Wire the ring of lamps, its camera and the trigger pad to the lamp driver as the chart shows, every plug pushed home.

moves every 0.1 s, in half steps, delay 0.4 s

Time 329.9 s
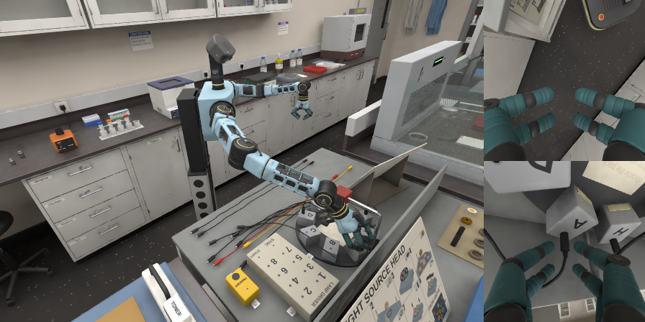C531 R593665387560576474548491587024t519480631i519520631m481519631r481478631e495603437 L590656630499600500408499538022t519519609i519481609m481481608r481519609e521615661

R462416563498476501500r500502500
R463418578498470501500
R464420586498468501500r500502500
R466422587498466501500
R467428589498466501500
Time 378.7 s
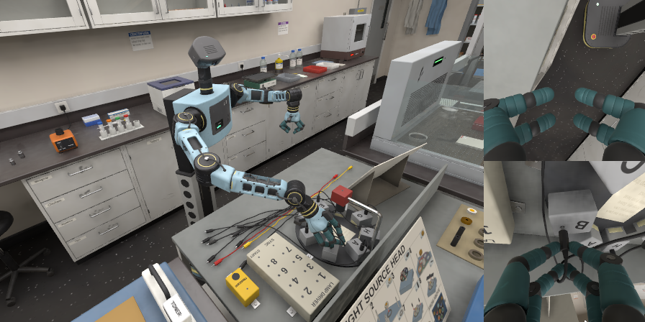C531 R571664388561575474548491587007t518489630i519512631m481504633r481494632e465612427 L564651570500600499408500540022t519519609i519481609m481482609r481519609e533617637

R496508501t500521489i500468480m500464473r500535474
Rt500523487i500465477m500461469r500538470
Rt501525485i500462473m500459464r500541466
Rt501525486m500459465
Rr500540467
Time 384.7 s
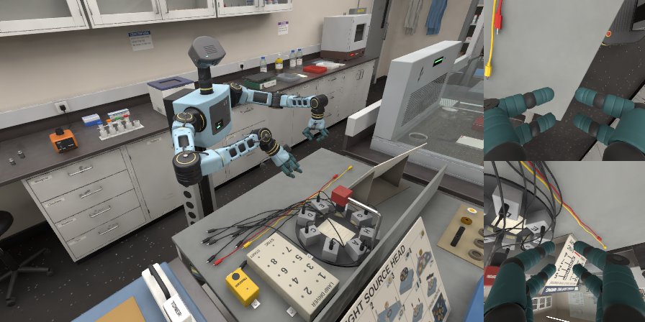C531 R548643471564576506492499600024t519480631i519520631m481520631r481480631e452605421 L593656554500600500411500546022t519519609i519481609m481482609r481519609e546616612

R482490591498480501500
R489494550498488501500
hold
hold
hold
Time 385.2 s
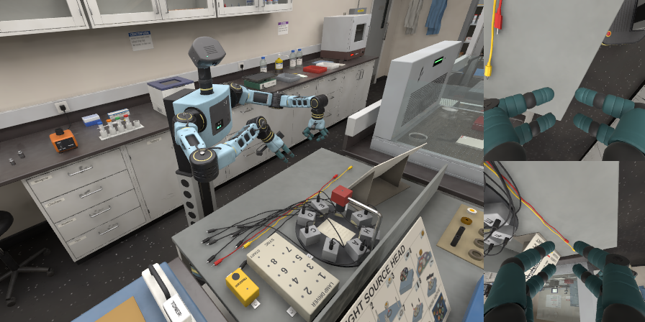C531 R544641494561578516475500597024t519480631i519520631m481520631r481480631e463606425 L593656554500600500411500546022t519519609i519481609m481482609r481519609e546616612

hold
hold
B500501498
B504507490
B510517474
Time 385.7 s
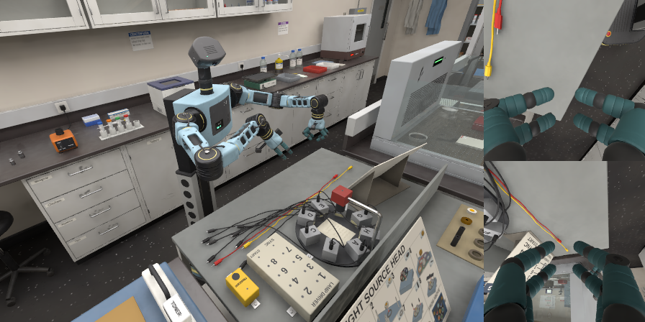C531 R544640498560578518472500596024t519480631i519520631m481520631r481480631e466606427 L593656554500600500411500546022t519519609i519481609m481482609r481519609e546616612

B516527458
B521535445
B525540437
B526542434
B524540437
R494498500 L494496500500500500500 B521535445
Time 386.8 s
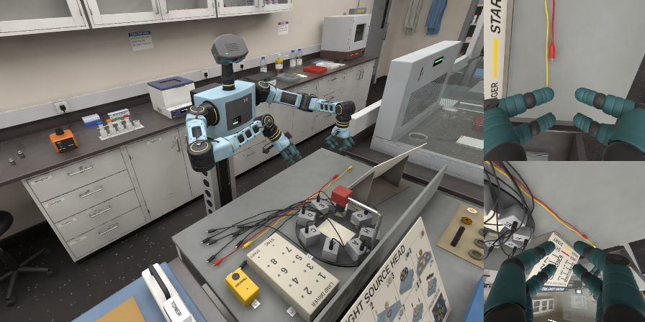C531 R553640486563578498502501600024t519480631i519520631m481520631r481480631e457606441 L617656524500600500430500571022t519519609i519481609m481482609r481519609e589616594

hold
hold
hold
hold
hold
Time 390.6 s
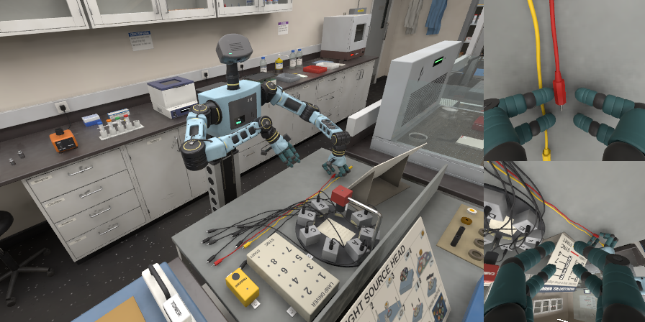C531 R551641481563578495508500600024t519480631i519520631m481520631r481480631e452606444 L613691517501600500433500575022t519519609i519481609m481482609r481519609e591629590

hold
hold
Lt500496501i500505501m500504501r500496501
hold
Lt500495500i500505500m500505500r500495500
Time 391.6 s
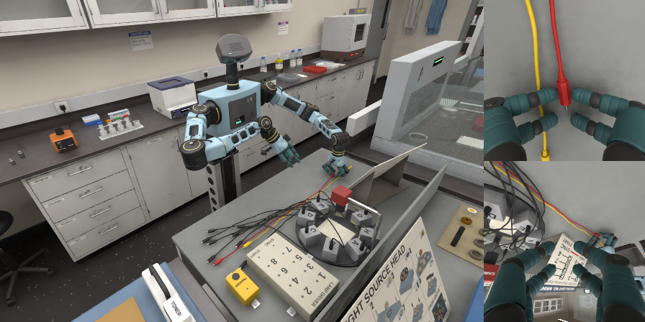C531 R550641481563578495508500600024t519480631i519520631m481520631r481480631e452606444 L613691517501600500433501575011t519514609i519486609m481486609r481514609e591630590

Lm500505501r500496501
Lt500499500i500502499m500501499r500499499
Lt500495497i500507496m500505495r500495495
Lt500492495i500511492m500509491r500491491
Li500511493r500490492
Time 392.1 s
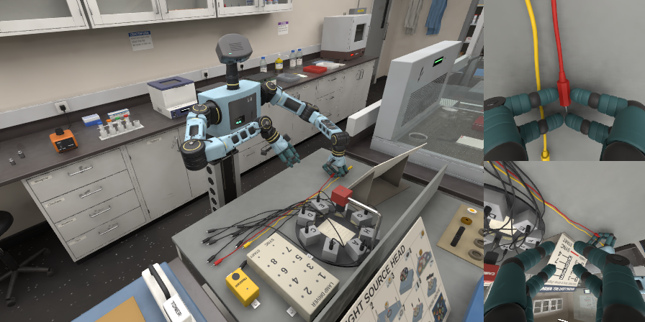C531 R550641481563578495508500600024t519480631i519520631m481520631r481480631e452606444 L613692517500600500433501575011t519513608i519486608m481492609r481507608e591630591

Lt500493496i500511493m500509493
hold
hold
L499490503
L499480503
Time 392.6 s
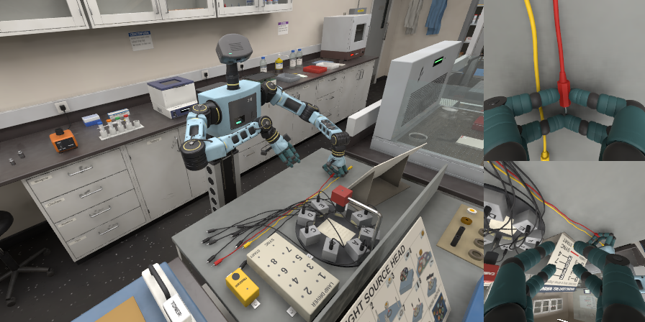C531 R551641481563578495508500600024t519480631i519520631m481520631r481480631e452606444 L613692517501600500433500575007t519512607i519488607m481495607r481505607e591630591

L496470499496498501500
L493468498493496504500
L490466495485494507500e508488516
L487464492479492511500
L482462489471488514500
L477464487468486517500
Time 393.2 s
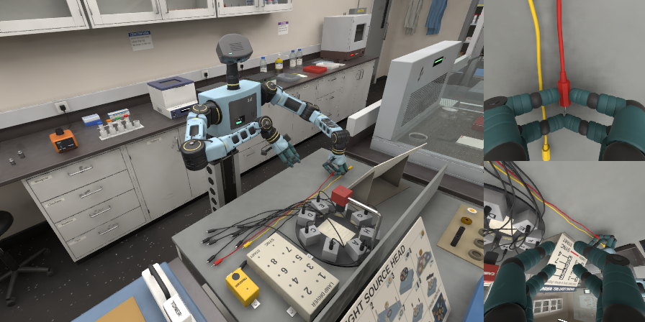C531 R551641481563578495508500600024t519480631i519520631m481520631r481480631e452606444 L613688517500600499433501574007t519512607i519488608m481495607r481505607e591629591

L474464486465486520500
L473466482463486521500
L472468480462484519500
L470472479462484519500
L468472479462486519500
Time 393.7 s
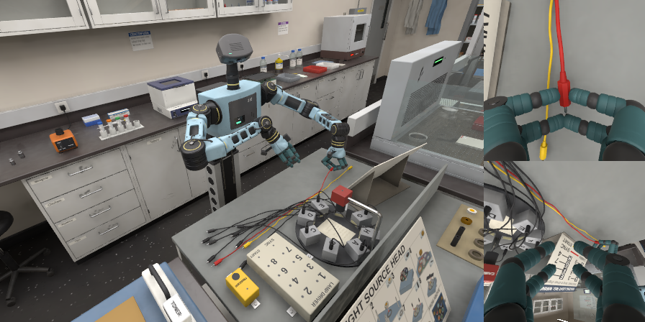C531 R551641481563578495508500600024t519480631i519520631m481520631r481480631e452606444 L609680514490597476426509566007t519512607i519488608m481495607r481505607e592628600

L467472477462486519500
L469472477462486519500
L469472477462484519500
L466472475462484519500
L464474474462484519500
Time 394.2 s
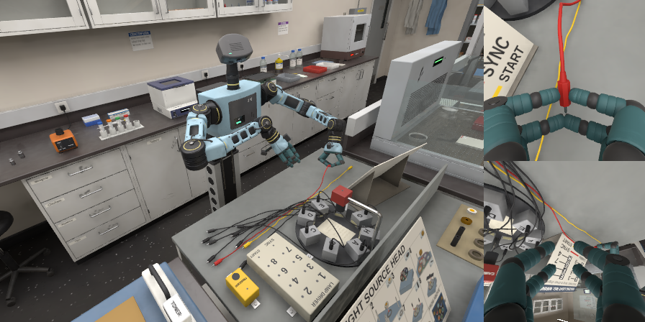C531 R551641481563578495508500600024t519480631i519520631m481520631r481480631e452606444 L603673509482585450418515555007t519512607i519488608m481495607r481505607e590629608

L458478470462486519500
L452482465462486519500
L446484459462486519500
L438488455462484519500
L435490452462484519500
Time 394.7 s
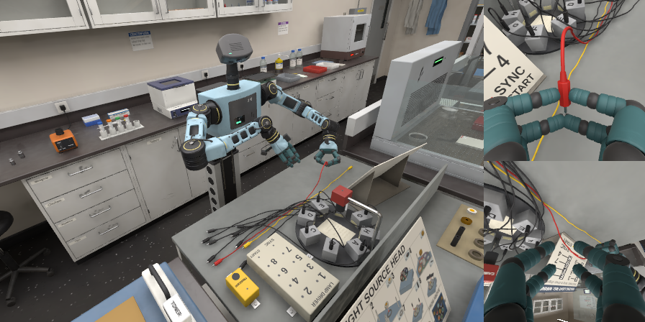C531 R551641481563578495508500600024t519480631i519520631m481520631r481480631e452606444 L594666501479561424409516538007t519512607i519488607m481495607r481505607e585633617

L435492450462484519500
L435490450462486519500e455552479
L432490449461486517500e451552472
L433492451463486517500
L435494452468486517500
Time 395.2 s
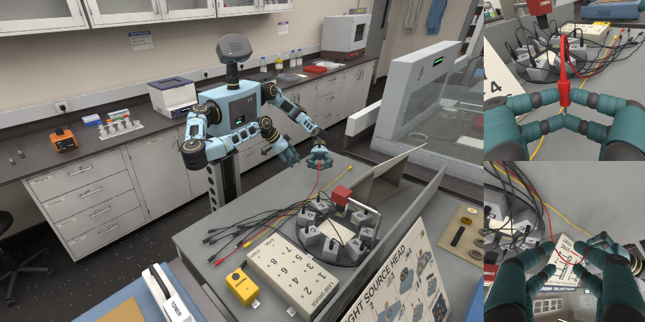C531 R551641481562578495508500600024t519480631i519520631m481520631r481480631e452606444 L583663491482536409404511524007t519512607i519488607m481495607r481505607e579641617

L441494457473488513500
L447494463480490511500
L464496476489494506500
hold
hold
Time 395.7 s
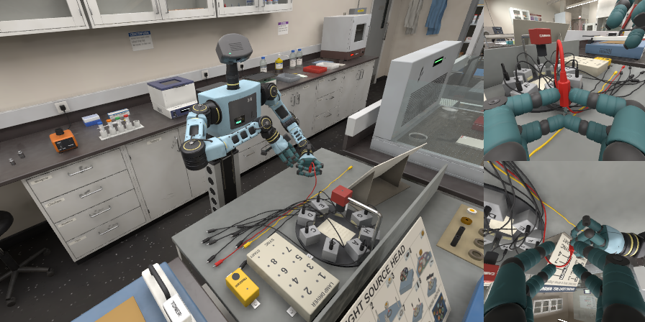C531 R551641481562578494508500600024t519480631i519520631m481520631r481480631e452606444 L569661479489508401401503511007t519512607i519488607m481495607r481505607e567653611

L499500503
hold
hold
hold
hold
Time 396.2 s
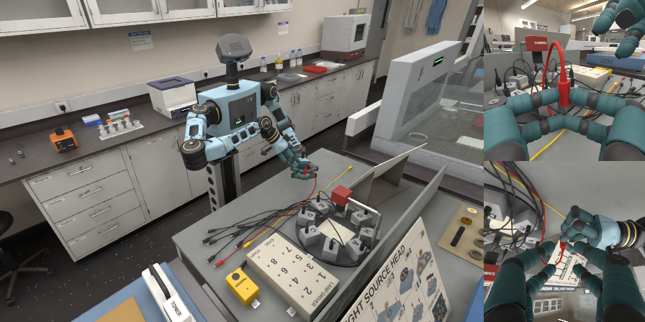C531 R551641481563578495508500600024t519480631i519520631m481520631r481480631e452606444 L564660475492501400400500508007t519512608i519488607m481495607r481505607e560658606

hold
hold
hold
hold
hold
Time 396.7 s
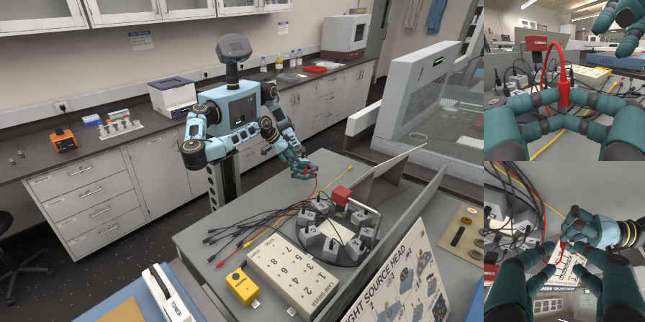C531 R550641481563578495508500600024t519480631i519520631m481520631r481480631e452606444 L564661475492501400400500508007t519512608i519488607m481495607r481505607e560658606

hold
hold
hold
hold
hold
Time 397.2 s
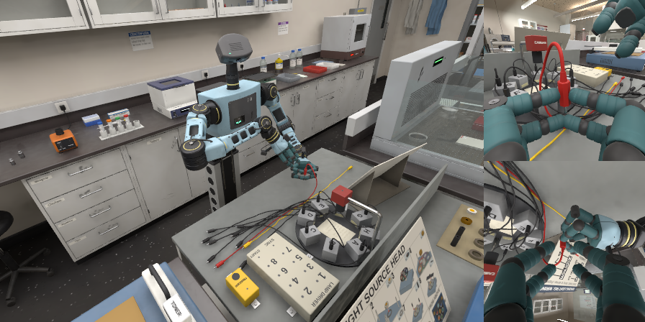C531 R551641481563578495508500600024t519480631i519520631m481520631r481480631e452606444 L564661475492501400400500508007t519512608i519488607m481495607r481505607e560658606

hold
hold
hold
R516508499503500501500
R534518495506500504500
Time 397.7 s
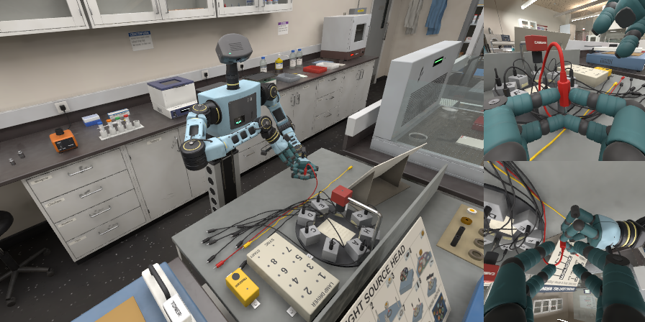C531 R551641481563578495508500600024t519480631i519520631m481520631r481480631e452606444 L564661475492501400400500508007t519512608i519488607m481495607r481505607e560658606

R546526493506500506500
R548526492504500507500
R542522494504500505500
R537518496503500503500
R531516498501500502500
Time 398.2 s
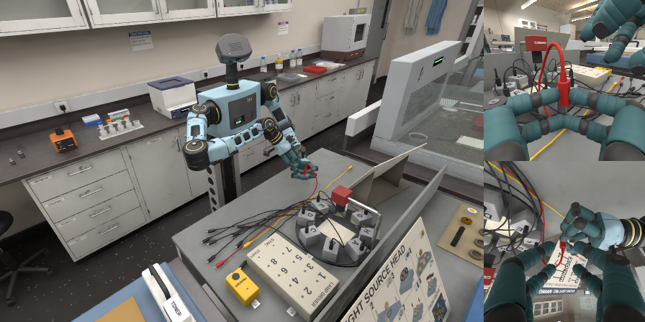C531 R554643480561579496508498600024t519480631i519520631m481520631r481480631e454606444 L564661475492501400400500508007t519512608i519488607m481495607r481505607e560658606

R525514500
R523512499
R521510499500500500500
hold
hold
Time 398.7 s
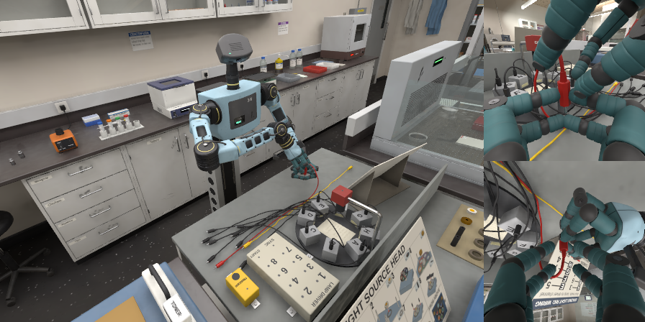C531 R564648479558582498508496600024t519480631i519520631m481520631r481480631e463609446 L564661475492501400400500508007t519512608i519488607m481495607r481505607e560658606

hold
hold
hold
hold
hold
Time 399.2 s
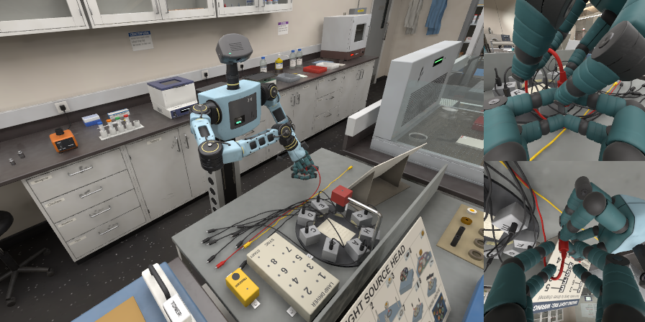C531 R567650478558582499508496600024t519480631i519520631m481520631r481480631e466609447 L564661475492501400400500508007t519512608i519488607m481495607r481505607e560658606

hold
Rt500505500i500495500m500496500r500506500
hold
Rt500505500i500495500m500496500r500506500
Rt500505500i500495500m500496500r500506500
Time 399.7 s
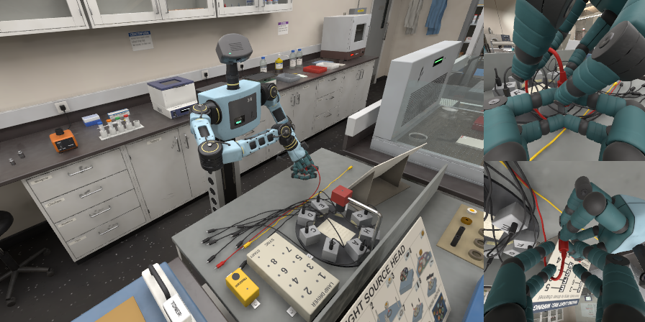C531 R567650478558582499508496600024t519480631i519520631m481520631r481480631e466609447 L564661475492501400400500508007t519512608i519488607m481495607r481505607e560658606

Rt500505500i500495500m500496500r500506500
Rt500501500i500495500m500496500r500506500
Ri500499500m500496501r500506500
Ri500500499m500496500r500506499
Rm500495500r500506499
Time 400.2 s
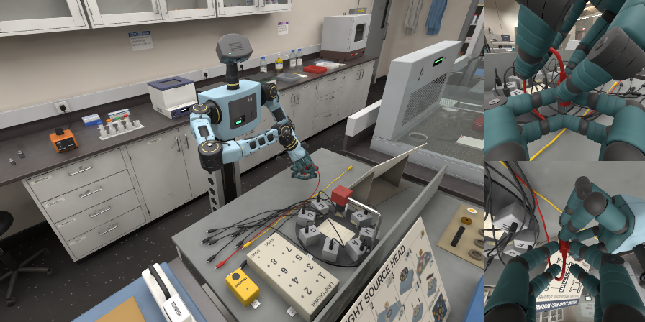C531 R567650478558582499508496600011t519486631i519514631m481515631r481488631e466609447 L564661475492501400400500508007t519512608i519488607m481495607r481505607e560658606

Rm500494500r500505500
Rr500505500
Rm500494500
Rm500492499
Rt500504499i500496499m500493497r500507497
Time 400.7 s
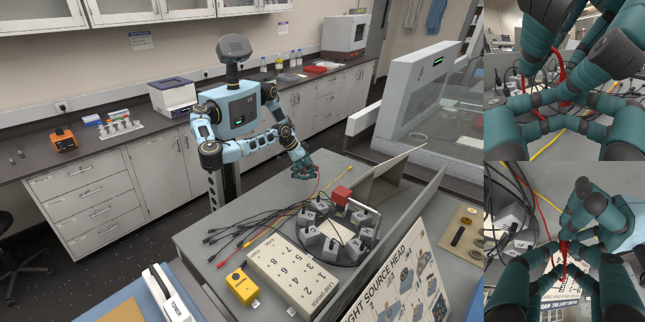C531 R567650478558582499508496600012t519486632i519514631m481509632r481495631e466609447 L564660475492501400400500508007t519512608i519488607m481495607r481505607e560658606

Rt500515494i500480491m500477487r500523487
Rt500524487i500466480m500465474r500536473
Rt500527483i500461472m500460466r500541465
Ri500462473m500460467
Rt500526485r500540466
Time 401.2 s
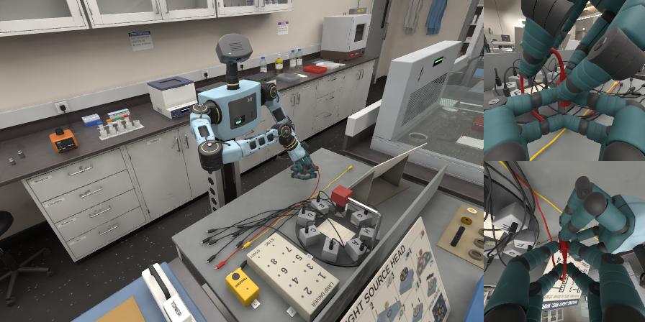C531 R567650478558582499508496600009t519488631i519513631m481507632r481496632e466609447 L564660475492501400400500508007t519512608i519488607m481495607r481505607e560658606

hold
hold
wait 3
Lt500494496i500508495m500507495r500493495
Lt500498498i500503498m500503498r500497498
Lt500501500i500499500m500499500r500501500
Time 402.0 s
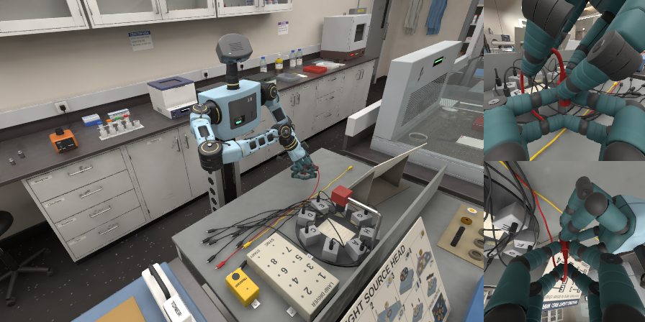C531 R567650478558582499508496600006t519490630i519512631m481506632r481496632e466609447 L564660475492501400400500508007t519512608i519488607m481495607r481505607e560658606

Lt500503500i500497500m500497500r500503500
Rt500523487i500465477m500464472r500537470 Lt500505500i500495500m500495500r500505500
Lt500508501i500492501m500490501r500511501
Rt500517492i500473485m500471481r500530480 Lt500506501i500494501m500490501
Rt500512495i500481491m500479488r500523487 Lt500502501i500498501r500508501
Lm500496501
hold
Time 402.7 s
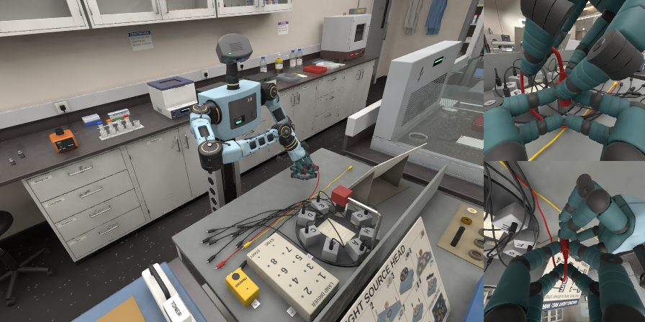C531 R567650478558582499508496600006t519490630i519512631m481506632r481496632e466609447 L564661475492501400400500508016t519516608i519484608m481491607r481509607e560658606

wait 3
R499496503 L499502503
R499492503 L499508504
R498486501 L498512507
R498484501 L498514513
R498482501 L500514525
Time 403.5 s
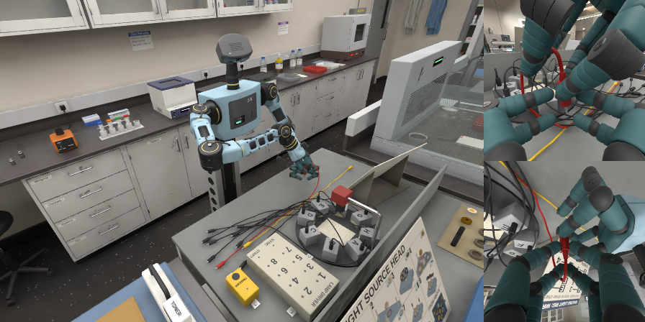C531 R567650478558582499508496600007t519489630i519513631m481506632r481496632e466609447 L564661475492501400400500508022t519520609i519481609m481482609r481519609e560658606

R499480503 L503508539
R499480503 L503502558
R499478498 L506496574
R506468468499504498500 L514492571511506494500
R513456432497510499500 L521490561523510488500
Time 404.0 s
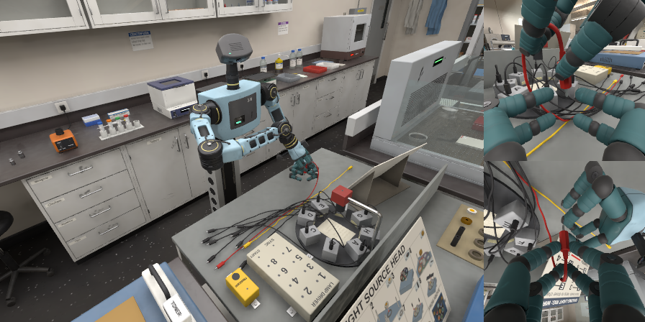C531 R567647478558582499508496600007t519489630i519513631m481506632r481496632e467608447 L564664478492501400400500508022t519520609i519481609m481482609r481519609e554660609

R521448406497514497500 L528490552532514483500e620412548
R522446397497514497500 L532490550536514481500e587422538
R522444396497514497500 L532488550539514483500e559436531
R519442399496514495500t500515493i500476488m500474484r500527483 L529486549539514483500e550438523
R519442399496514495500t500516492i500474486m500472482r500529481 L529486549538514481500
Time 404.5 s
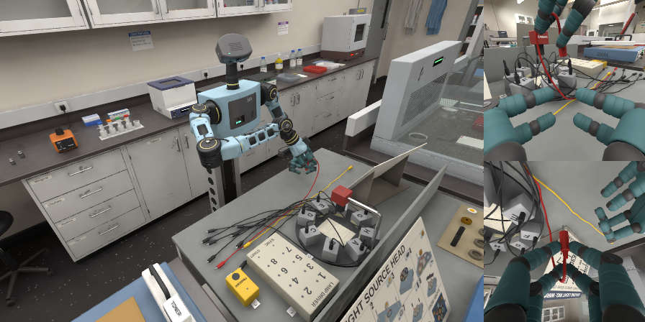C531 R568641473558581497510497599007t519489630i519513631m481506632r481496632e466606446 L566663491490508401401503511022t519520609i519481609m481482609r481519609e560653621

R520442398496514495500t500519490i500471483m500469479r500532477 L529488549538516481500
R520444396497514497500t500521489i500467480m500466476r500535474 L531486549539516483500
R520444398497514497500t500523487i500464477m500463472r500538470 L531486549540516482500
R520442396494514496500t499525485i500462473m500460468r500540466 L531486549540514482500
R517444401494514496500e541464516 L529484549538514481500
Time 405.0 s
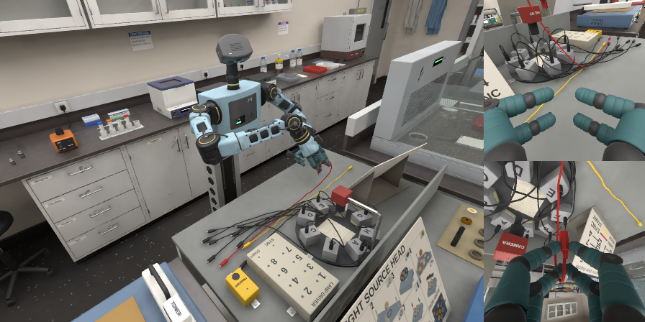C531 R574628449559580489521498598007t519489630i519513631m481506632r481496632e467601446 L573662503482537409403511523022t519519609i519481609m481481609r481519609e575637629

R511460433 L529484549538514481500
R504480467497506497500t500525485 L531484549539516483500
R499494492 L531484549540516482500
Rt500521489i500467479m500465475r500535473 L531482547540516482500
Rt500515493i500475487m500473483r500528482 L531482547538516481500
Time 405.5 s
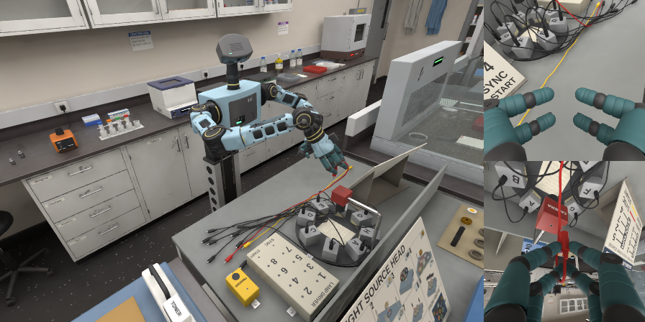C531 R580615424559578481531499595006t518490630i519512631m481506632r481497632e476593449 L581659515480567429409515539022t519519609i519481609m481481609r481519609e584623631

Rt500511495i500480491m500478488r500522487 L531482547539514483500
L531482547540514482500
L528482545540514482500
L530482545540516480500e519490464
L528482545540516480500
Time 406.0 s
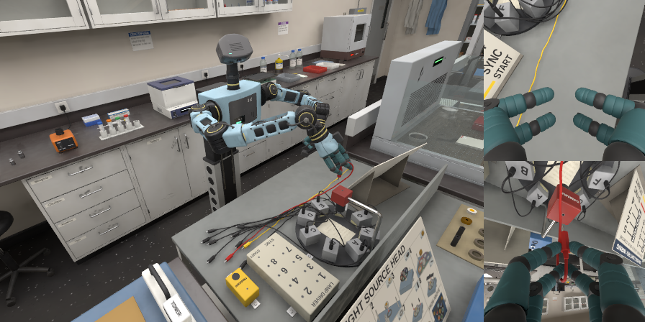C531 R581613421560577479533500594007t518490630i519513631m481506632r481497632e476592449 L587657526483586452416513553022t519519609i519481609m481481609r481519609e587619628

L530482545540514480500
L527482544539514483500
L518486530528510488500e512492473
hold
hold
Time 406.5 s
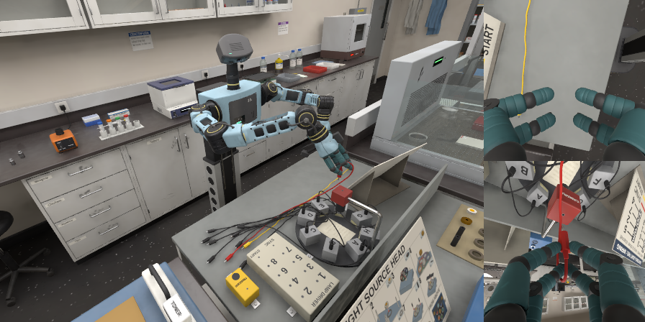C531 R581613421560577479533500594008t518489630i519513631m481507632r481496632e476592449 L595653537492598481424506565022t519519609i519481609m481481609r481519609e591617621

hold
hold
hold
hold
R496498499
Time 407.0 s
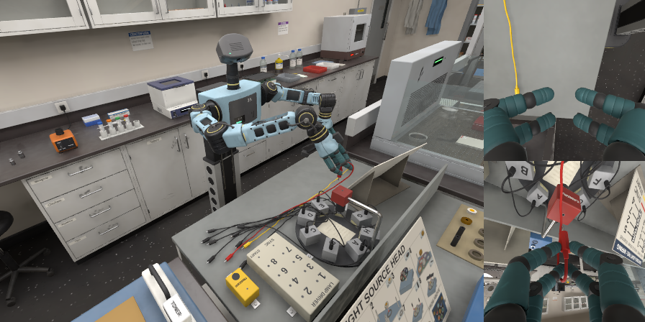C531 R581613421560577479533500594008t518489630i519513631m481507632r481496632e476592449 L599651543499600500429500570022t519519609i519481609m481481609r481519609e593616617

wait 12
R507512502504500499500
R517528501507500496500
R523538501508500493500
R523538499508500493500
R515524499
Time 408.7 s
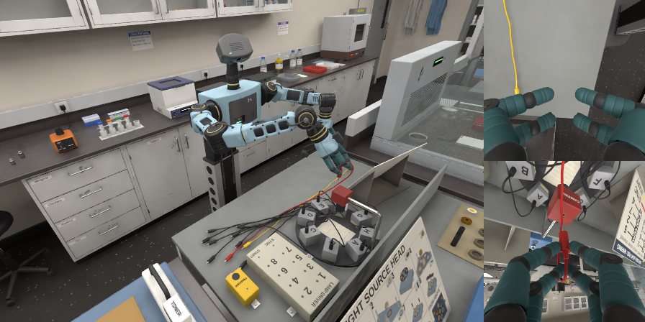C531 R580613421560577479533500594008t518489630i519513631m481507632r481496632e475592449 L599651543499600500429500570022t519519609i519481609m481481609r481519609e593616617

R504510501503500497500t500513494i500478489m500476486r500525485
L497498503
hold
hold
hold
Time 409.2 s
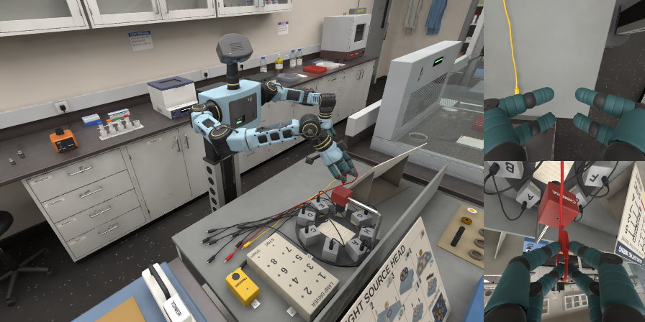C531 R586620421563576484533493594008t518489630i519513631m481507632r481496632e479596450 L599651543499600500429500570022t519519609i519481609m481481609r481519609e593616617

hold
hold
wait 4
R496502493503500497500
R493506485507500496500
R491510486
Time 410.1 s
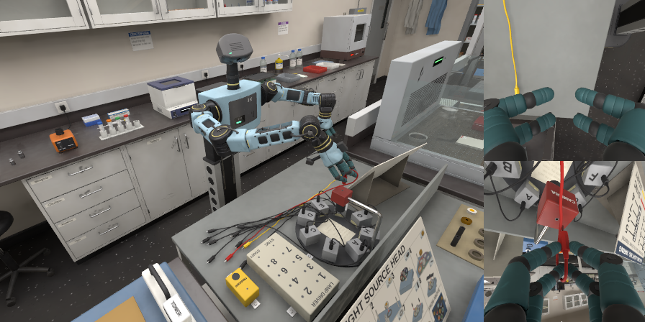C531 R586621421563576484533492594007t518489630i519513631m481507632r481496632e479596450 L599651543499600500429500570022t519519609i519481609m481481609r481519609e593615617

R492510490503500497500
R494510496
R496508501
R500506506
R501504508
R502502512
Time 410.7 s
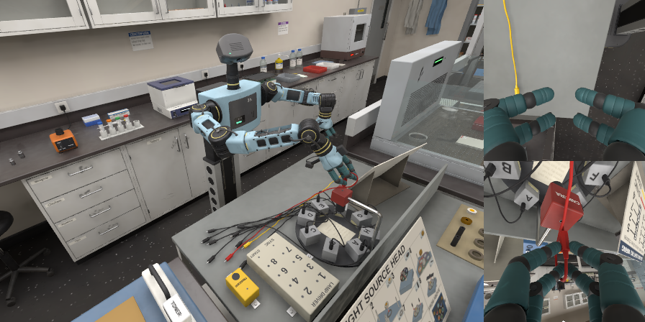C531 R585622418564575487533489594007t518489630i519513631m481507632r481496632e478598450 L599651543499600500429500570022t519519609i519481609m481481609r481519609e593615617

R503500514
R503498516
R504498518
R501496515
R499496511
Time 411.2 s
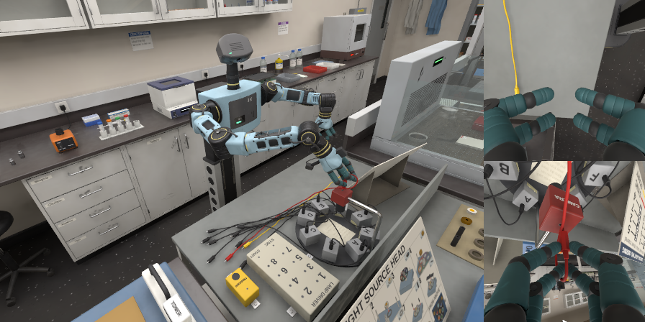C531 R585624419565575487533489594007t518489630i519513631m481507632r481496632e478599450 L599651543499600500429500570022t519519609i519481609m481481609r481519609e593615617

R497494503
R495492497502500499500
R493492492
R491492486
R490492482
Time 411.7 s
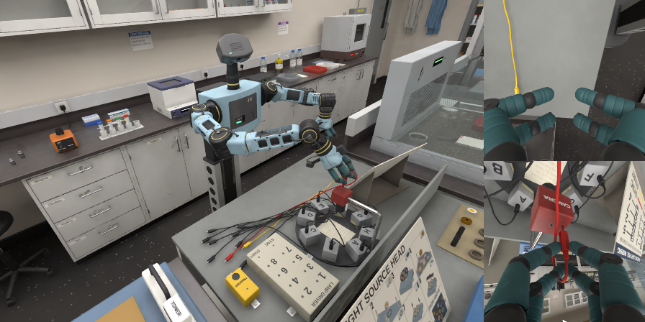C531 R587624422565575487533489594007t518489630i519513631m481507632r481496632e478599450 L599651543499600500429500570022t519519609i519481609m481481609r481519609e593615617

R490492484
R492494490
hold
R496498499
hold
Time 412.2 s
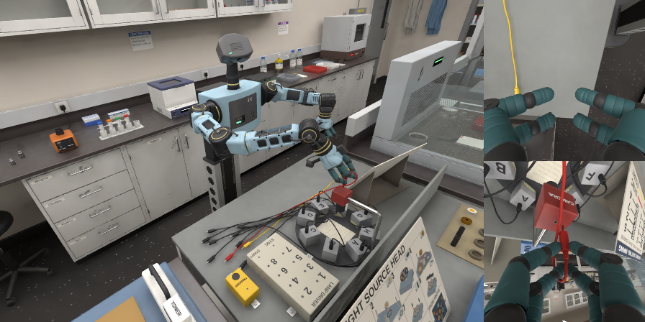C531 R586622420565575487533488594007t518489630i519513631m481507632r481496632e479598450 L599651543499600500429500570022t519519609i519481609m481481609r481519609e593615617

hold
hold
R492498490498500501500
R489496479496500501500
R484494472494500502500
R483494470
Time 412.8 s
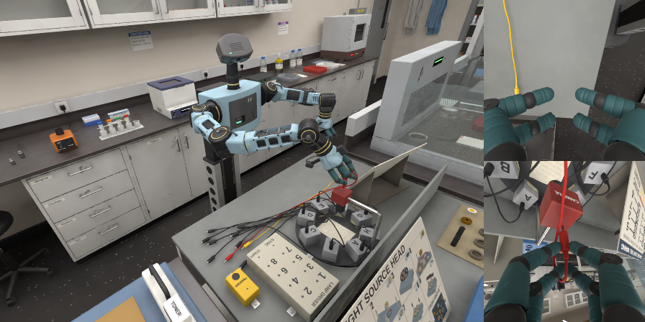C531 R585622418565575487533488594007t518489630i519513631m481507632r481496632e478598450 L599651543499600500429500570022t519519609i519481609m481481609r481519609e593615617

R489496479
hold
hold
hold
hold
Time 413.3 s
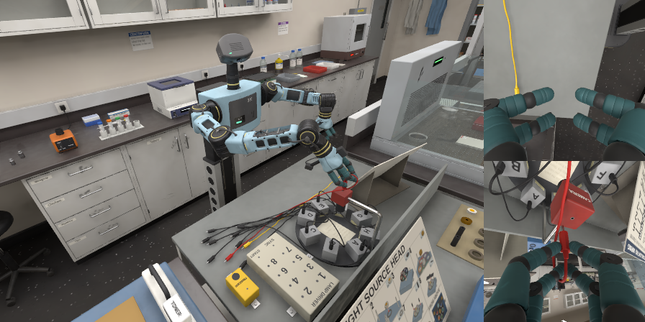C531 R583621414564575485533490594007t518489630i519513631m481507632r481496632e478597450 L599651543499600500429500570022t519519609i519481609m481481609r481519609e593615617

hold
hold
R496498501
hold
hold
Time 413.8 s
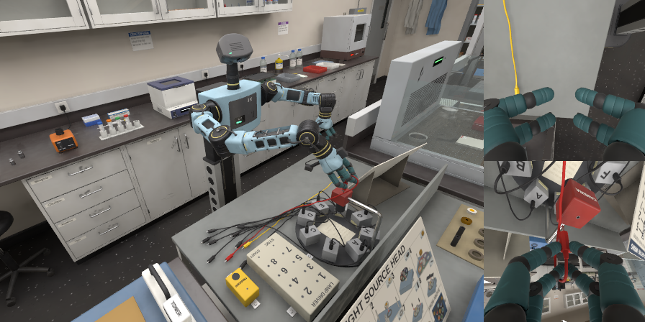C531 R583621412564575485533491594007t518489630i519513631m481507632r481496632e479597450 L599651543499600500429500570022t519519609i519481609m481481609r481519609e593615617

hold
hold
hold
hold
hold
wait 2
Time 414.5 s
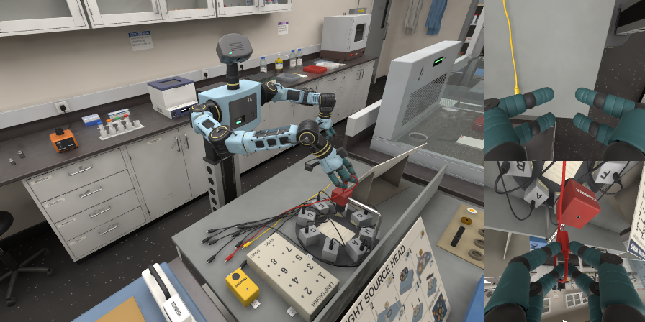C531 R583621412564575485533491594007t518489630i519513631m481507632r481496632e479597450 L599651543499600500429500570022t519519609i519481609m481481609r481519609e593615617

R497500510
R497502516501500502500
R498504520
R498504520
R498506520
